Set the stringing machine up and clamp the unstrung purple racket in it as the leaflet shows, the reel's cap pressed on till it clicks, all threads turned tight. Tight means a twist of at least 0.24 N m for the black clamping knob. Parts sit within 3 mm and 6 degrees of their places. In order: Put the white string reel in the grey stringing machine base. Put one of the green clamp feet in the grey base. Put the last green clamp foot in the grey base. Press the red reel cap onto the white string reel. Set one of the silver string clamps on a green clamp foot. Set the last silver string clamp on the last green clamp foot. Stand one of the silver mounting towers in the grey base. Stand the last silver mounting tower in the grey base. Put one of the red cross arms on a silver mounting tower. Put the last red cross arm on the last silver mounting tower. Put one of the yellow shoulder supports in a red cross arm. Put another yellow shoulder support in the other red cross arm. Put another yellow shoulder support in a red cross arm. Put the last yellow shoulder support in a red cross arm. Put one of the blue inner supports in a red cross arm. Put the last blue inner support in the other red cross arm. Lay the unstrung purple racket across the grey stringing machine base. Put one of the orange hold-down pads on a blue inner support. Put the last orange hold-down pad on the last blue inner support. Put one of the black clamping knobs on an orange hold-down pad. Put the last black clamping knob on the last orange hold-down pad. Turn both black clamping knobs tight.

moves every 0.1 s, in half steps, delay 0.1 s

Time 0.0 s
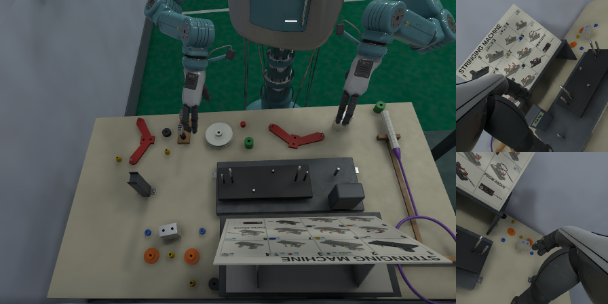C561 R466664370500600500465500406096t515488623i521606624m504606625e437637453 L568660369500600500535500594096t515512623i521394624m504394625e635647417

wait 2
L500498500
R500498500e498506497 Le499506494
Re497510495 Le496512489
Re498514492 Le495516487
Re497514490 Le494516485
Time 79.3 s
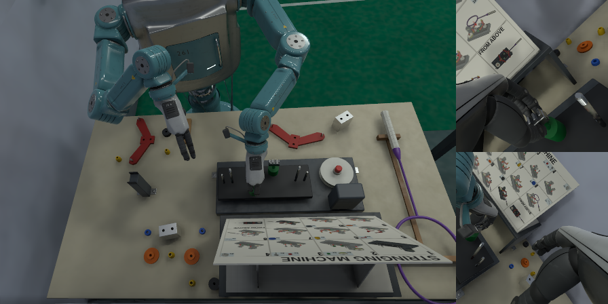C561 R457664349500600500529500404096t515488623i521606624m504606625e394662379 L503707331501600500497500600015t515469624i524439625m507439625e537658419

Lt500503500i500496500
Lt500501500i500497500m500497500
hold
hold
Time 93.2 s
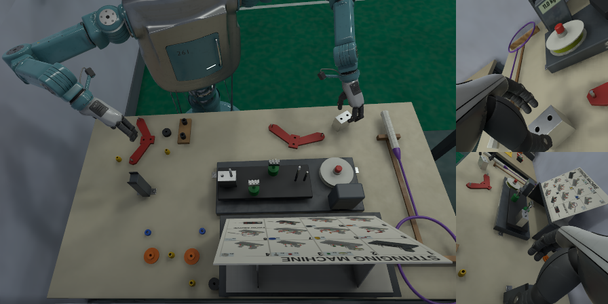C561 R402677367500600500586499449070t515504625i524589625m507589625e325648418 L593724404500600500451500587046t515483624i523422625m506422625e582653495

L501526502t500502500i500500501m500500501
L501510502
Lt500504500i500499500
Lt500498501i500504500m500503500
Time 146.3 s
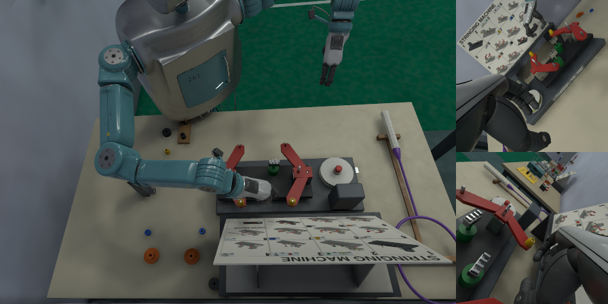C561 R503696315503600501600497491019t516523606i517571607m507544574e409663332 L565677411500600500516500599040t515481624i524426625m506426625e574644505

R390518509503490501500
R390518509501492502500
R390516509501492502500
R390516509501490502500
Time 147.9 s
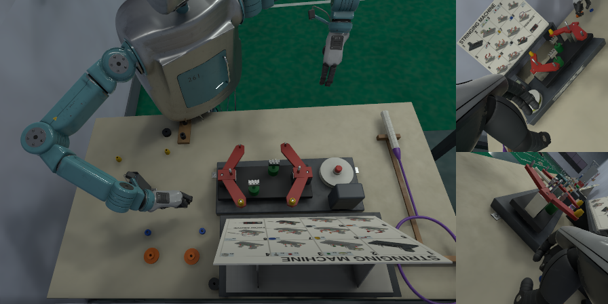C561 R439724320502600502599498512019t516523606i517571607m507544574e356660350 L565677411500600500516500599040t515481624i524426625m506426625e574644505

hold
B500503497
B502510490
B504520481
B507530471
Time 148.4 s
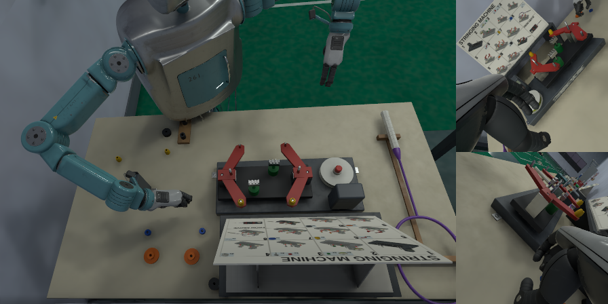C561 R438724321502600502599498510019t516523606i517571607m507544574e356660352 L566677411500600500517500599040t515481624i524426625m506426625e576644504

B509539461
B511547453
R502500499 B513554447
B515559442
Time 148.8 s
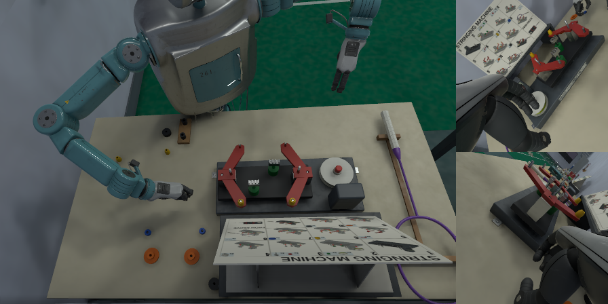C561 R439724328502600502600498499019t516523606i517571607m507544574e360660369 L576677403500600500528500596040t515481624i524426625m506426625e596644494

B516562438
B517563436
B517563436
B516561438
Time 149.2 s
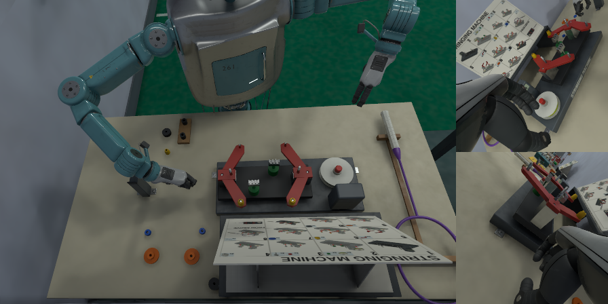C561 R441724340503600502598498480019t516523606i517571607m507544574e372660394 L590677387500600500546500589040t515481624i524426625m506426625e627644473

B515558442
B513553447
B511547453
B509539461
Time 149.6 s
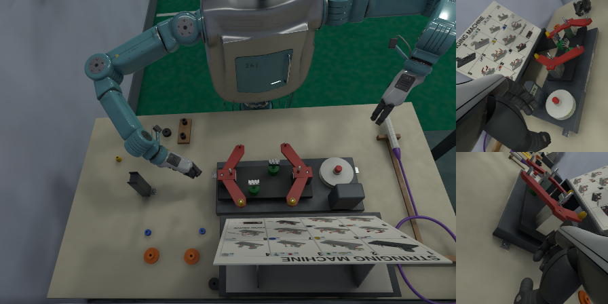C561 R446724350503600501593498463019t516523606i517571607m507544574e387660417 L601677370500600500561500579040t515481624i524426625m506426625e653644448

B507530470
B505520480
B502510490
hold
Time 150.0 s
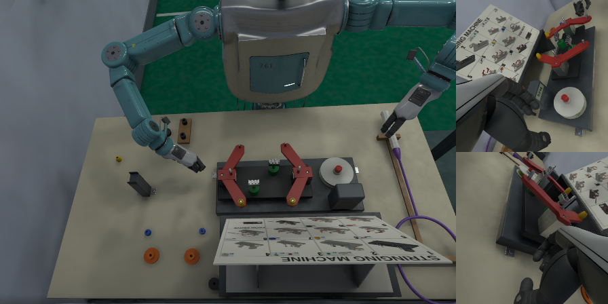C561 R449724355503600501589498454019t516523606i517571607m507544574e397660427 L605678360500600500568500573040t515481624i524426625m506426625e664644433

hold
hold
hold
hold
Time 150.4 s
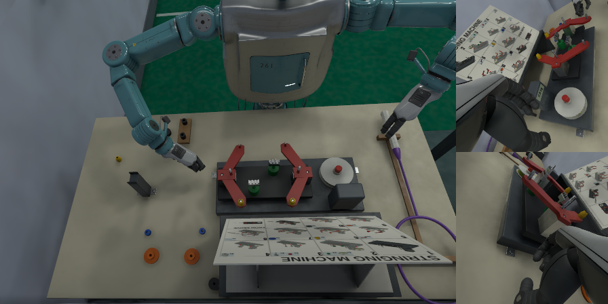C561 R449724356503600501589498454019t516523606i517571607m507544574e397660428 L605677360500600500569500573040t515481624i524426625m506426625e665644432

hold
R495502503
R473508522500496500500
R445516545498494501500
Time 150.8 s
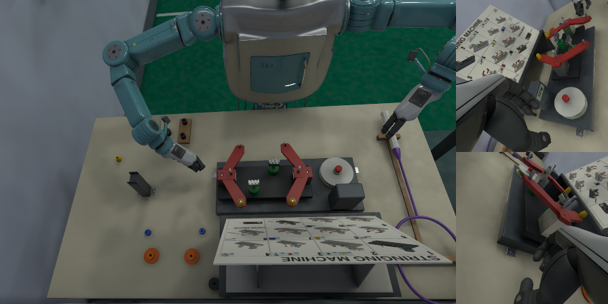C561 R448724356503600501589498454019t516523606i517571607m507544574e397660428 L605677360500600500569500573040t515481624i524426625m506426625e665644432

R425520563499492503500
R417522569499490503500
R415524569499490503500
R417524565499490503500
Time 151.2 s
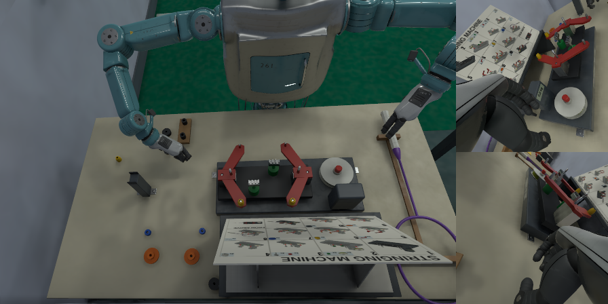C561 R432728369501600500591499460019t516523606i517571607m507544574e395652438 L605677360500600500569500573040t515481624i524426625m506426625e665644432

R428522559501490502500
R441516547501492502500
R467510528
R490504510
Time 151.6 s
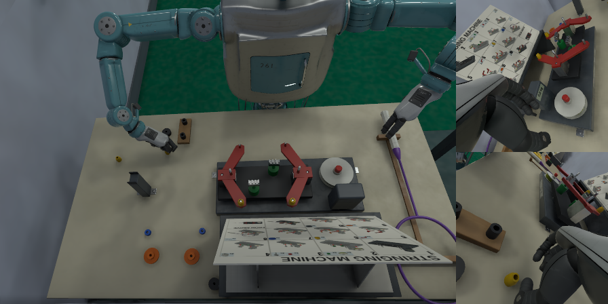C561 R418732380500600500594500465019t516523606i517571607m507544574e394645444 L605677360500600500569500573040t515481624i524426625m506426625e665644432

hold
hold
R500528500t501501500
R500554500t501503499i501497499m500500499
R500560500t500502500i500498500m499500500
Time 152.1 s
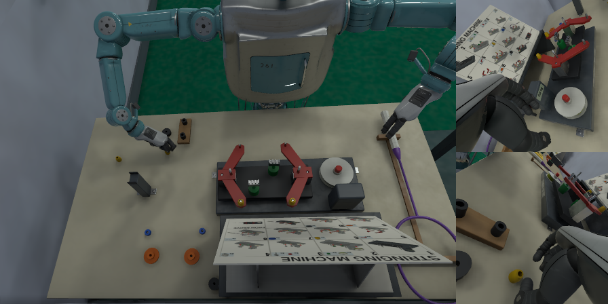C561 R418734381500600500594500465019t516523606i517571607m507544574e394645443 L605677360500600500569500573040t515481624i524426625m506426625e665644432

R500548500t500501500i500499500
R500526500t500503500i500498500m500500498
R500510500t500499500i500499500m501500500
Rt500501499i500497499m500500499
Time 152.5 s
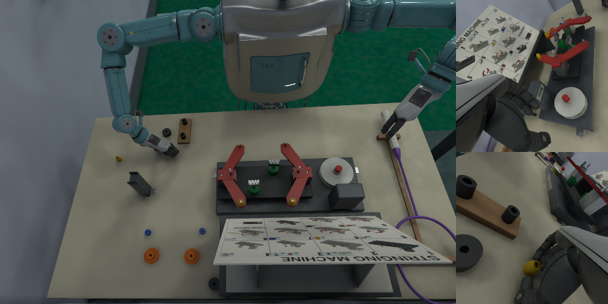C561 R418744381500600500594500465016t517526606i517569607m506544574e394651440 L605677360500600500569500573040t515481624i524426625m506426625e665644432

Rt500499500i500499500m500500501
Rt500503500i500498500m500500499
Rt501503501i500496501m500500501
Rt501509500i501491501
Rt500501500i500499500
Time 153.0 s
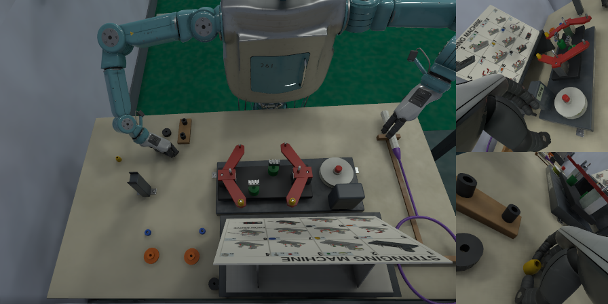C561 R418745381500600500594500465012t517528606i517566607m506544573e394651440 L605677360500600500569500573040t515481624i524426625m506426625e665644432

R500500500t500502499i500498499m500500499
Rt501503498i501497498m500500497
Rt501504498i501496498
Rt501505498i501495498m500500497
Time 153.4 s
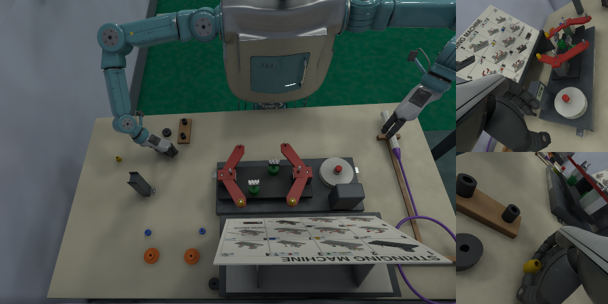C561 R418744381500600500594500465007t517531606i518563607m506544573e394651440 L605677360500600500569500573040t515481624i524426625m506426625e665644432

Rm500500497
Rt500503499i500497499m500500497
Rt500501500i500498500m500500497
Rm500500497
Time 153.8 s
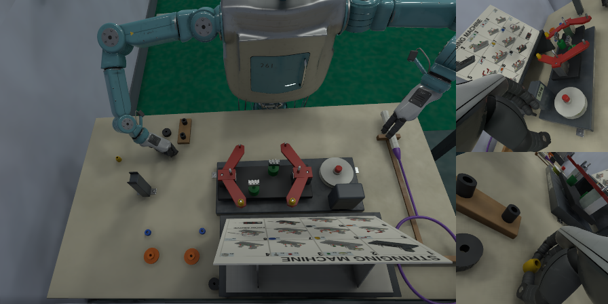C561 R418744381500600500594500465006t518532606i518562607m506544569e394651440 L605677360500600500569500573040t515481624i524426625m506426625e665644432

hold
R503482501
R506450499
R517424497500502500500
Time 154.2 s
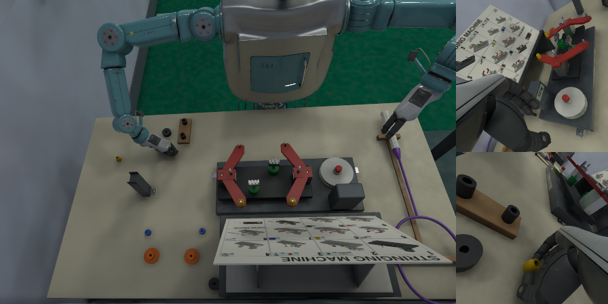C561 R418743381500600500594500465006t518532606i518562608m506544566e394651441 L605677360500600500569500573040t515481624i524426625m506426625e665644432

R536412494500504500500
R557416491
R574426488499504498500
R586440486501504497500t499501500m500500501
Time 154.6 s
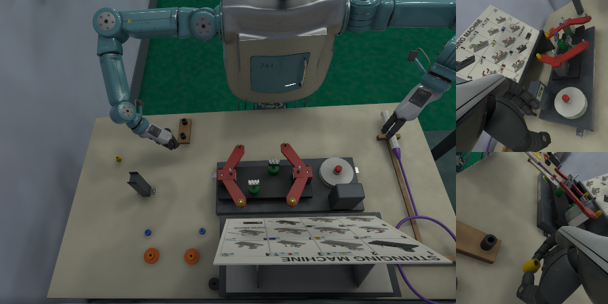C561 R425726380500600500593500463006t518532606i518562608m506544566e394641445 L605677360500600500569500573040t515481624i524426625m506426625e665644432

R594450484501504497500
R599458484
R600464483501504497500t500503499i501497499
R600466483
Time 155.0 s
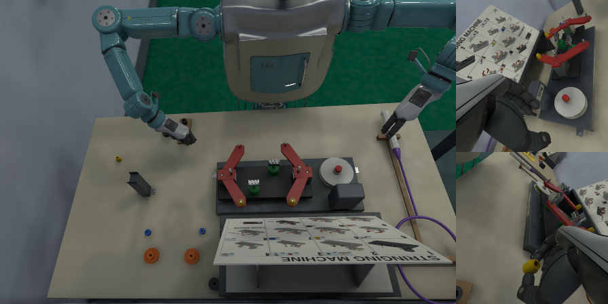C561 R444715377500600500592500461006t517531607i518562608m506544567e394642444 L605677360500600500569500573040t515481624i524426625m506426625e665644432

R602466482499506498500
R601468484
R601468484501504497500e519568427
R603466483501504497500
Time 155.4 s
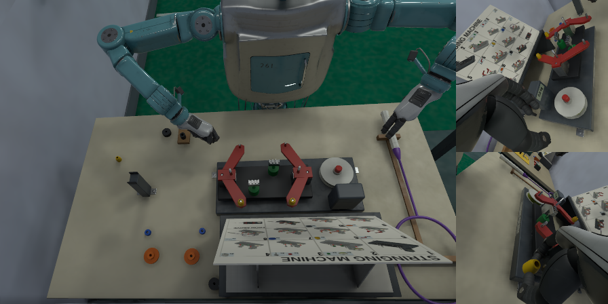C561 R466708373501600500591499458006t517532606i518562608m506544567e395654434 L605677360500600500569500573040t515481624i524426625m506426625e665644432

R602466482501504497500
R601468484501506497500
R601468484
R601466484500504500500
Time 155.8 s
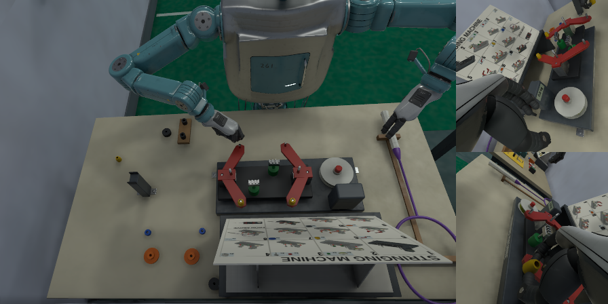C561 R487701370502600501590498456006t517532606i518562608m506544567e404668415 L605677360500600500569500573040t515481624i524426625m506426625e665644432

R601466484500504500500
R601466484499504498500
R600466483499504498500
R600476483499504498500
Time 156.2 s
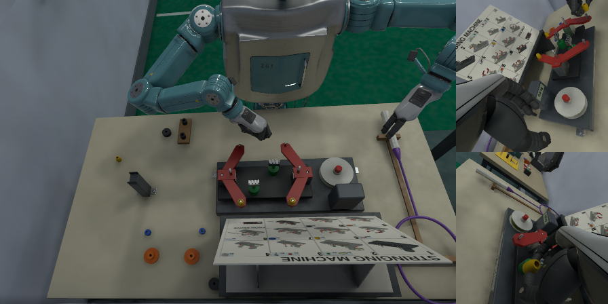C561 R509694367502600501588498453006t517532606i518562608m506544567e421673394 L605677360500600500569500573040t515481624i524426625m506426625e665644432

R597492485500504500500
R576516489
R546542492499502498500i500496499m500500499
R520544498t501504498i500496498m500501498
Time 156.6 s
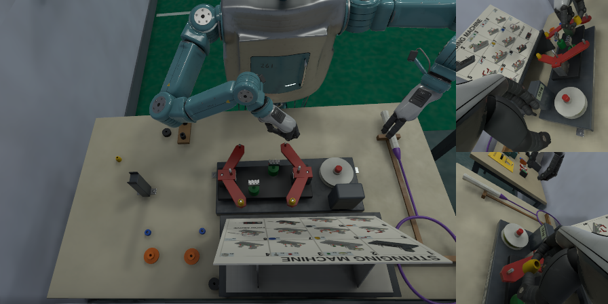C561 R528692363502600501587499451006t517532606i518562608m506544567e440674381 L605677360500600500569500573040t515481624i524426625m506426625e665644432

R504524500499502498500t501505498
Rt500503499i500497499m500501498
R500502500t500502499i500498499m500499500
Rm500499501
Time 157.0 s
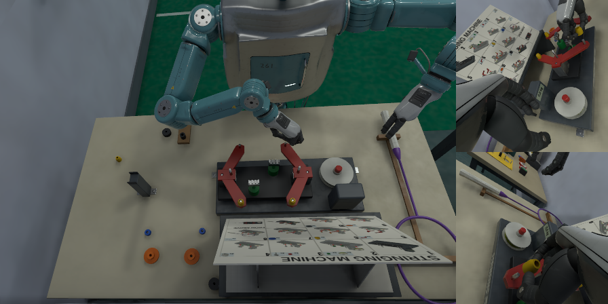C561 R531698363503600500586498450006t518532606i518562608m506545565e441678382 L605677360500600500569500573040t515481624i524426625m506426625e665644432

R500502500
R500514500m500500501
R500526500
R500528500501500502500e494506506
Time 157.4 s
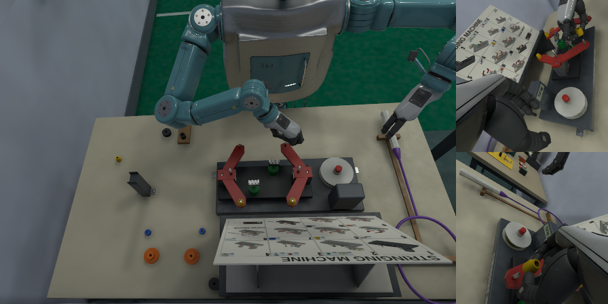C561 R531699363503600500586498450006t518532606i518562608m506544566e441678383 L605677360500600500569500573040t515481624i524426625m506426625e665644432

R498522501
R500516500
R500512500
R500510500
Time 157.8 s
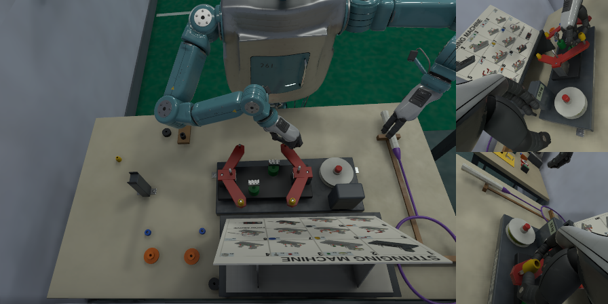C561 R531704363502600501586499450006t518532606i518562608m506544566e440680384 L605677360500600500569500573040t515481624i524426625m506426625e665644432

R500510500
hold
hold
hold
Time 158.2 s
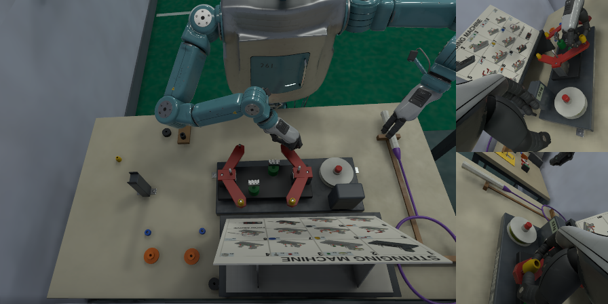C561 R531706363502600501586499450006t518532606i518562608m506544566e440681384 L605677360500600500569500573040t515481624i524426625m506426625e665644432

R500512500
R500522500t500501500m500500501
R500518500i500499500m500500501
Rt500499500i500501500m500500499
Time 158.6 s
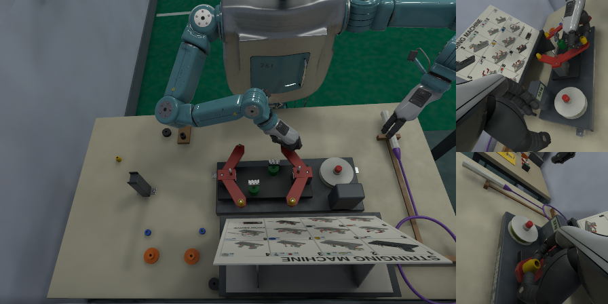C561 R531708363502600501586499450006t518532606i518562608m506544566e440682385 L605677360500600500569500573040t515481624i524426625m506426625e665644432

Rt500499500i500502500m500500499
Rt500498501i500502500
Rt500497501i500502500
Rt500496500i500503500
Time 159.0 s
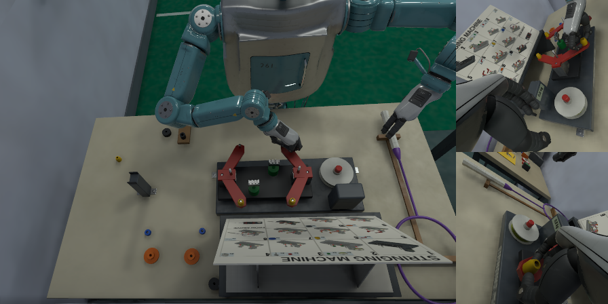C561 R531709363502600501586498450008t517530607i518564608m506544566e440682385 L605677360500600500569500573040t515481624i524426625m506426625e665644432

Rm500500503
Rm500500506
Rm500500506
Rm500500505
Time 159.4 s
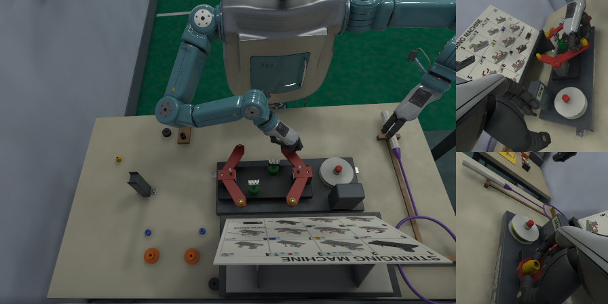C561 R531709363502600501586498450014t518527607i518567608m506544568e440682385 L605677360500600500569500573040t515481624i524426625m506426625e665644432

Rm500500503
hold
Rm500500501
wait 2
R498466501t499496500i499504500
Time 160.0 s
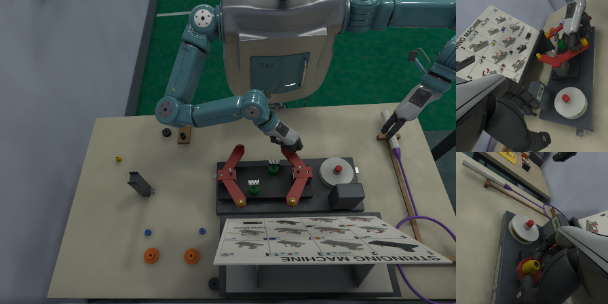C561 R531709363502600501586498450014t518526607i518567608m506544574e440682385 L605677360500600500569500573040t515481624i524426625m506426625e665644432

R491432500500502500500
R463426503498506501500
R430446505500508500500
R404476508500510500500
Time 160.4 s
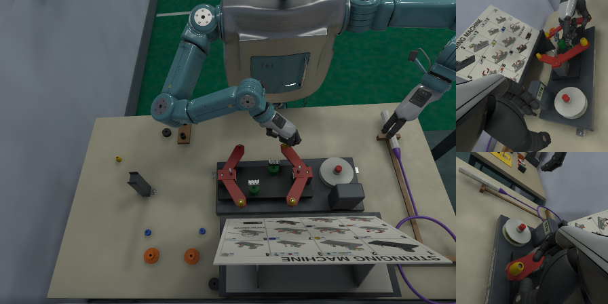C561 R526697364502600500585498447019t517523607i517571608m506544574e438677383 L605677360500600500569500573040t515481624i524426625m506426625e665644432

R392504508501510502500
R390520509501510502500
R390524509501508502500
R390524509501508502500
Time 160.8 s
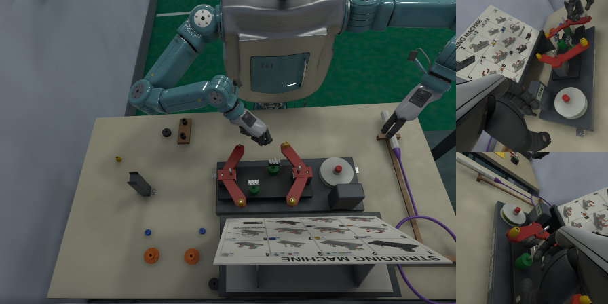C561 R503698365502600500581498441020t517522607i517571608m506544574e419674396 L605677360500600500569500573040t515481624i524426625m506426625e665644432

R390524509500510500500
R392524508500510500500
R390524509501510502500
R390524509501510502500
